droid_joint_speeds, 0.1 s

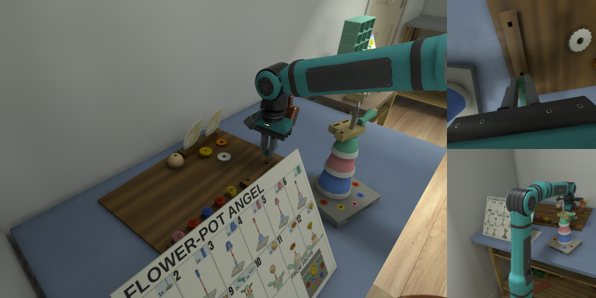R joints -2 9 103 0 69 84, 725 28 76, 0 -1 -100, 99 15 0, 14. Base. Camera 309 607 586, 59 -56 -58, -68 -73 1

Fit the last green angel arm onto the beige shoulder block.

[0.01, -0.07, -0.02, -0.01, 0.08, -0.55, 0.91, 0.000, 0.000, 0.00]
